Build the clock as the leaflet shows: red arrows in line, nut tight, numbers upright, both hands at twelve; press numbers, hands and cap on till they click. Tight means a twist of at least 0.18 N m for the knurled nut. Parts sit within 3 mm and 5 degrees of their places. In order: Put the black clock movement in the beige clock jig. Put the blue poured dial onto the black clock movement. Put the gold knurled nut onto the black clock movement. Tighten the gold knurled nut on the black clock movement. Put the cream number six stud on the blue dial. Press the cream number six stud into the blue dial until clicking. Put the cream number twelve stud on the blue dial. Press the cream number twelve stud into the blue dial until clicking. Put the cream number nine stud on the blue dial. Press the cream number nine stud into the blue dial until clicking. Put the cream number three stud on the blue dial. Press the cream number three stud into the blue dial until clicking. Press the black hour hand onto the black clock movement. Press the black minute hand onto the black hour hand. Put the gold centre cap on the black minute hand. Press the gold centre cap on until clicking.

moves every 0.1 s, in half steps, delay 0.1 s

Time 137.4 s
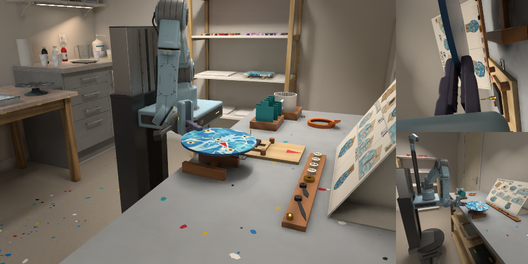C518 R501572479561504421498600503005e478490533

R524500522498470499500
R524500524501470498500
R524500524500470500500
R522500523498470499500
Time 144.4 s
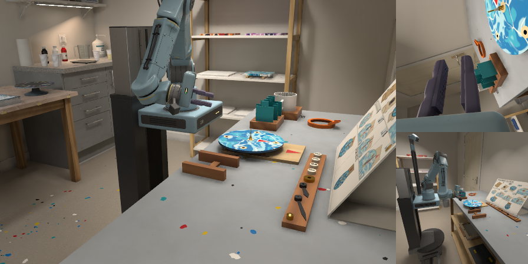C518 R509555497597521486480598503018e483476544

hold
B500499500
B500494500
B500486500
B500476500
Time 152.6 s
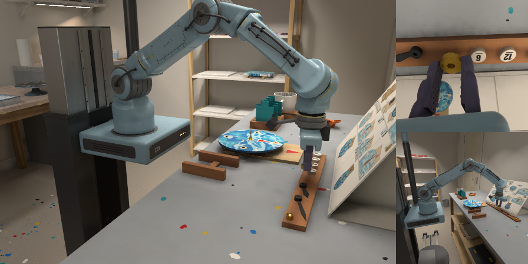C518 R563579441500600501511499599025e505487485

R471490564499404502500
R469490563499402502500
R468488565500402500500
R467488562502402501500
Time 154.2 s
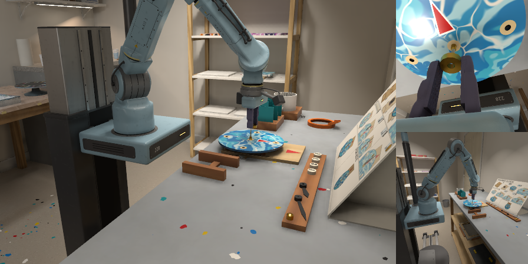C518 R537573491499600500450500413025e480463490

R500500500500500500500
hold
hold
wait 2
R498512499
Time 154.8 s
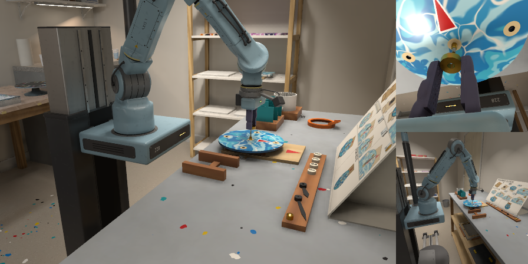C518 R537573491499600501451500413025e480464490

R497522501
R499526502
R500524500
R500520500
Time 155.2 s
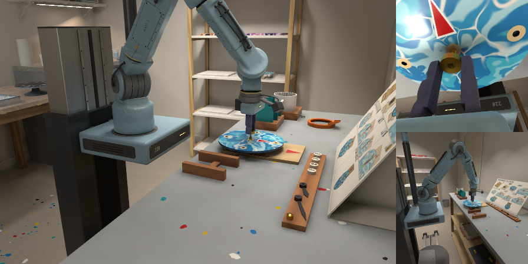C518 R537578491499600500451500413025e483466489

R500516500
hold
hold
hold
hold
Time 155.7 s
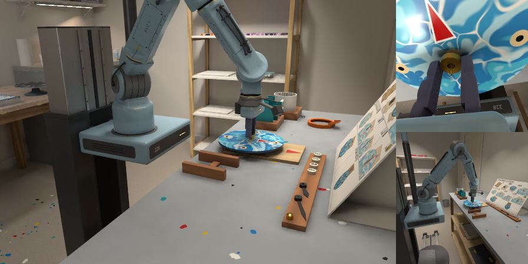C518 R537580491500600501451500413025e483467488

hold
R499504497
R499502497
hold
R503502499
hold
R501500503
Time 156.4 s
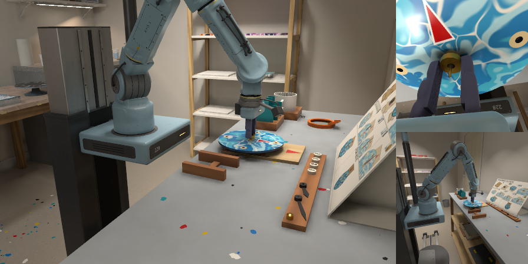C518 R537580491499600501451500413025e484467488

R499500502
R497500501
hold
R498500499
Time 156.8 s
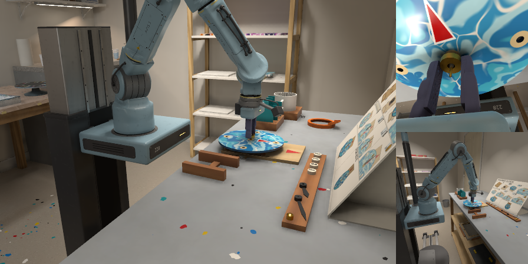C518 R536580491499600500451500413025e484467488

hold
R501502498
R503502499
R502500501
hold
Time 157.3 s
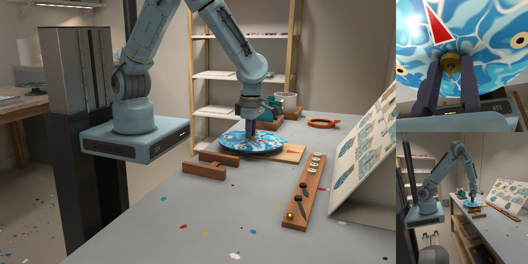C518 R537580491499600500451500413025e484467488

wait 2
R500504500
R500506500500506500500
R498504504500536500500
R494502506500572500500
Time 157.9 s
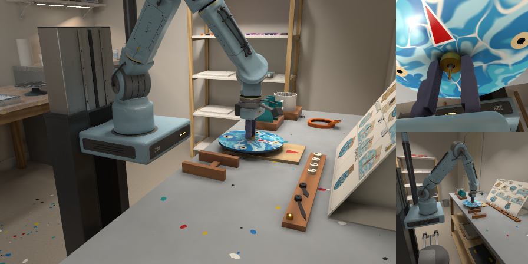C518 R536581491499600501447500415025e484467489

R495502509500596500500
R495502509500606500500
R497502510500610500500
R501502512500610500500
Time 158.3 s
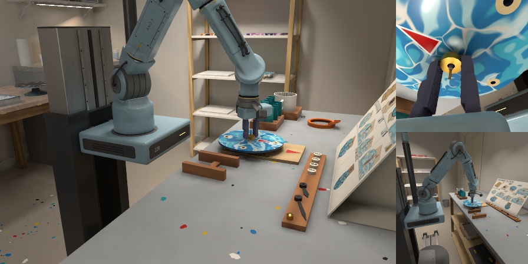C518 R535581493500600501404500472025e487464497

R502502513500612500500
R503502511500610500500
R507502508500608500500
R507502508502610501500
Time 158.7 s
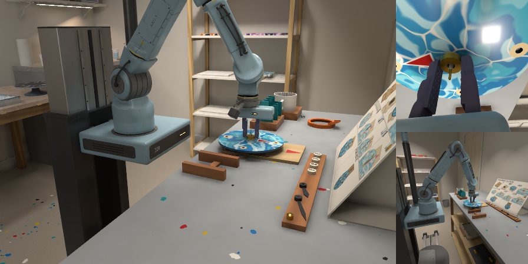C518 R536581495500600501416500554025e491462506

R511502506500610500500
R512502504500610500500
R512502502502608501500
R512502499500610500500
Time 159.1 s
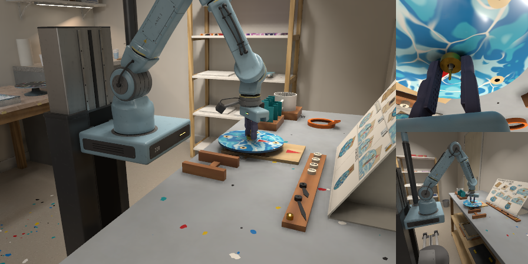C518 R538581497500600500484500599025e496462514

R510502498500610500500e527508544
R509502496502610501500
R508502493500610500500
R508502493500608500500
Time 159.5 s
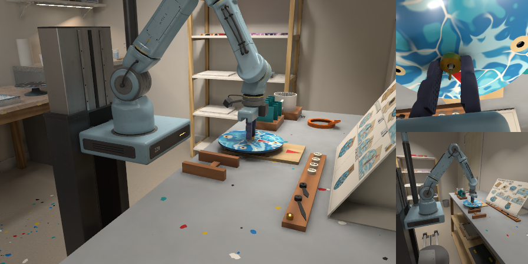C518 R540581496500600500563500578025e501464523

R505502491500610500500
R503502490500608500500
R501502489500608500500
R499502488500610500500
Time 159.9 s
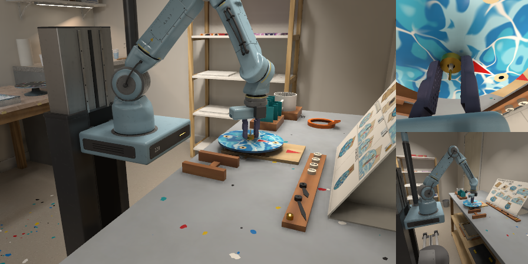C518 R541581494499600500600501505025e506467531

R497502489500610500500
R494502490500610500500
R492502494500608500500
R489502494500610500500
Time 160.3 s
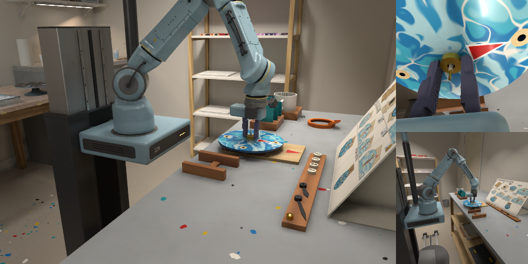C518 R540581491499600500570501429025e511471538

R488502496500608500500
R489502499500612500500
R488502501500610500500
R489502503500610500500
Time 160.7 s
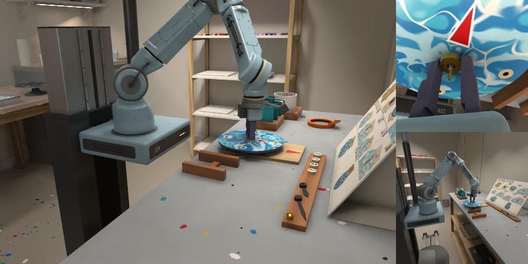C518 R538581491499600501494501400025e516477547

R490502506500610500500
R492502507499610502500
R493502510499608502500
R494504511500608500500
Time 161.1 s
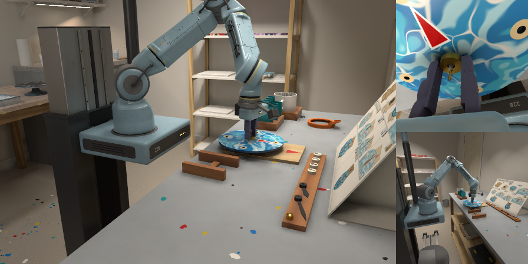C518 R536581492499600501422500437025e521485558

R497504510500602500500
R500502509499586502500e524558544
R500502504499552502500e518544530
hold
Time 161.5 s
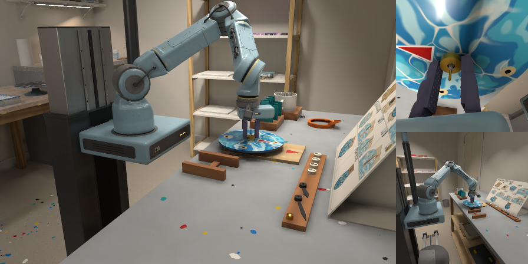C518 R536581494500600501400500502025e525496567

hold
R500502500500498500510
R500502500500500500508
hold
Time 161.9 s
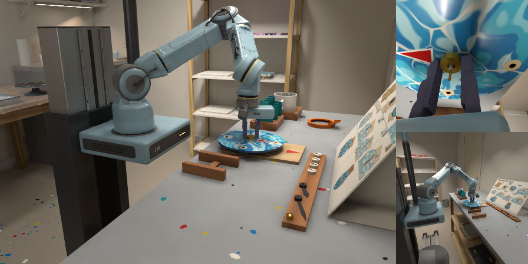C518 R535581494501600501400500505029e525496567

hold
hold
R498500499
R495498497500492500500
R494496494500460500500
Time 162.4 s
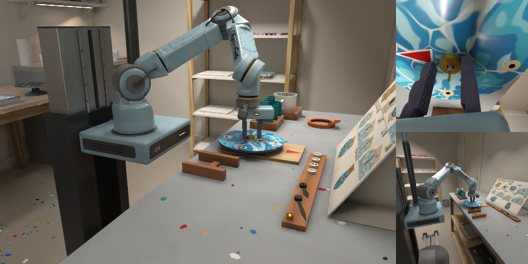C518 R535581494500600501400500503033e525495566

R498498490500426500500
R503500486500404500500
R508500486500392500500
R510498490500388500500
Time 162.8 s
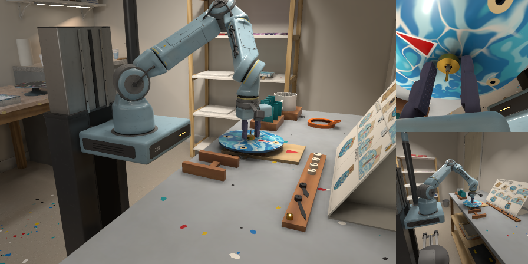C518 R536581491500600501420500439033e521486558

R512498490500390500500
R513500493500388500500
R514500496500388500500
R514500499500390500500
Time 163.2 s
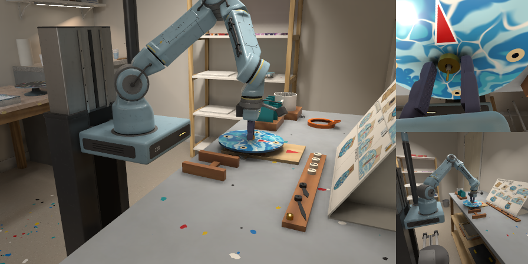C518 R538581490499600500493500400033e516477548

R515500501502388501500
R513498505502388501500
R513498509500388500500
R510500512500388500500
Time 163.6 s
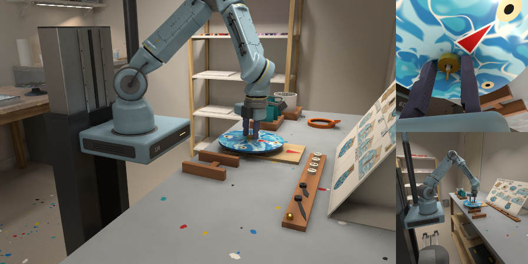C518 R541581491499600500571501429033e511471538

R507500513500388500500
R504500514500388500500
R501500514500388500500
R499500515500390500500
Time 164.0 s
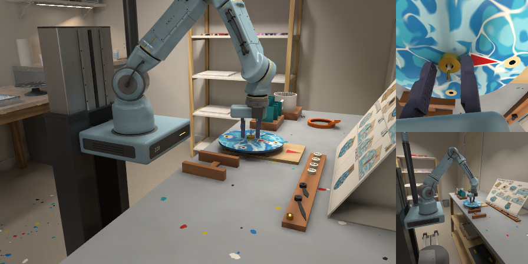C518 R542581494500600500600500508033e506466530

R495500513500390500500
R493500512500390500500
R492500511500388500500
R486500509500388500500
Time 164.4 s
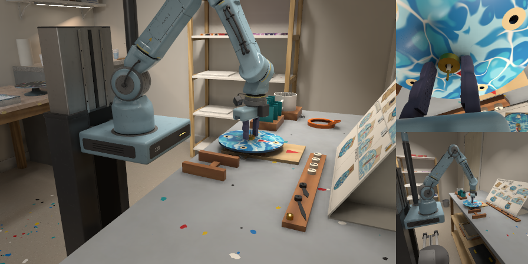C518 R541581497500600500560500580033e500463522

R486500506500388500500
R486500501500388500500
R484500500500388500500
R486500497500390500500
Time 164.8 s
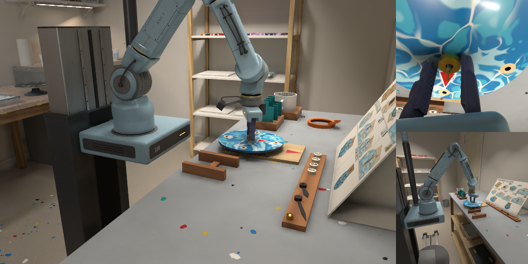C518 R537581497500600501478500598033e495462514

R488500493500390500500
R487500491500388500500e480502465
R488500489500386500500
R493500487500388500500
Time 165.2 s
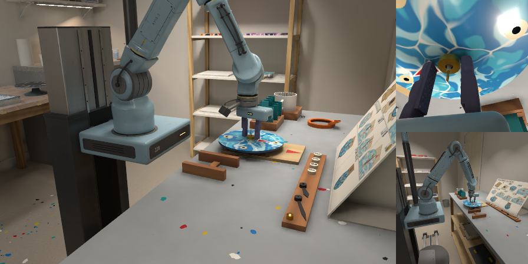C518 R535581496500600501412500548033e490462505

R497500485500388500500
R500500484500388500500
R503502486500390500500
R505502487500390500500
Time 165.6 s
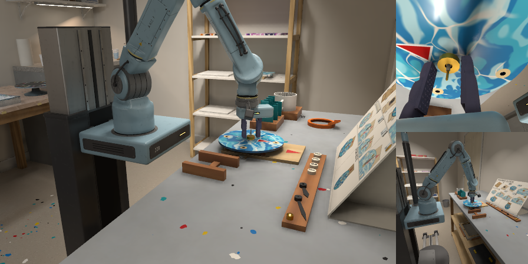C518 R535581492499600501407500464033e486464496

R508500489500392500500
R510498490500398500500
R508500493502412501500
R507502499502446501500
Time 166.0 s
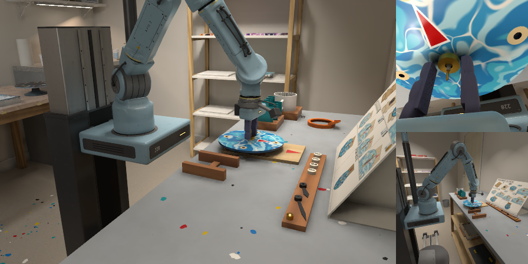C518 R537581490499600501457500410033e484467487

R505502503500482500467
hold
R499500502
hold
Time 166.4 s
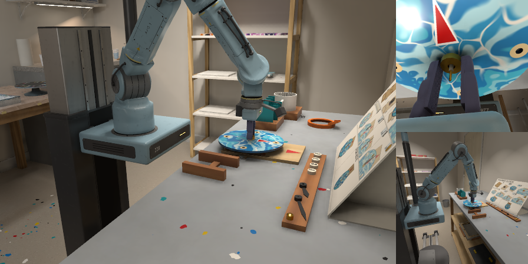C518 R537581491499600501464500407024e484468487

hold
hold
hold
hold
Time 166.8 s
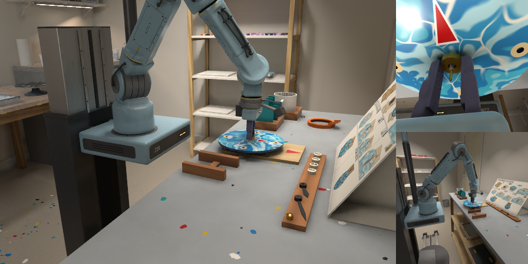C518 R537581491499600501464500407023e484468487

R496502503500538500500
R494502506500578500500
R495502509500598500500
R495502509500608500500
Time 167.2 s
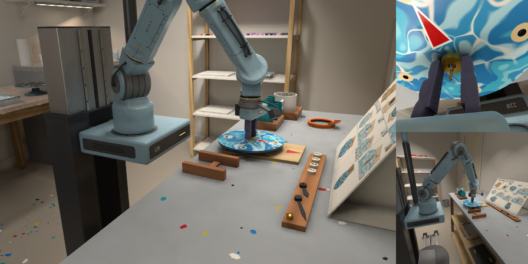C518 R536581492499600501425500434023e486466491

R497502510500614500500e519486546
R499502511500612500500e520488547
R502502510500612500500
R503502511500612500500
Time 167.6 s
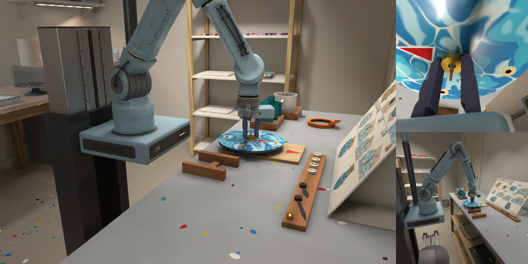C518 R535581494500600501401499514023e489463501

R506502510500610500500
R507502508500610500500
R508502506500612500500
R509502505500612500500
